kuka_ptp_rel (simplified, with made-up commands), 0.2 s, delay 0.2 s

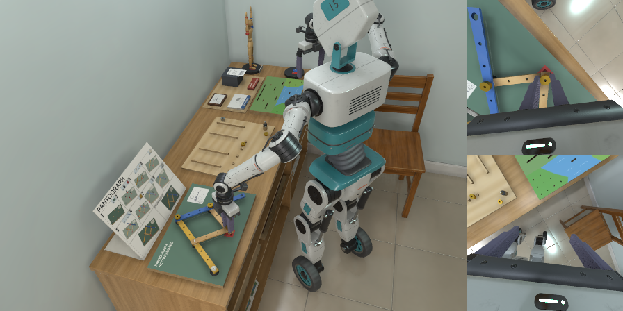R joints 109 37 -89 105 -72 98 -111, 417 -143 331, 0 0 -100, 0 -100 0, 128. L joints 71 137 -117 102 -82 48 -129, 5 629 66, 1 0 -100, -100 -4 -1, 25. Torso joints 396. Base. Camera -918 1071 1344, 66 -36 -66, -53 -84 -8

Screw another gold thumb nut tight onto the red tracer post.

R: PTP_REL {A1 -0.19, A2 0.03, A3 -0.12, A4 0.12, A5 -0.20, A6 -0.20, A7 0.02}
L: PTP_REL {A1 -1.11, A2 -0.63, A3 -0.40, A4 0.00, A5 0.57, A6 -1.37, A7 21.82}
L: GRIP(39.7)
SET_torso({t1 2.0})
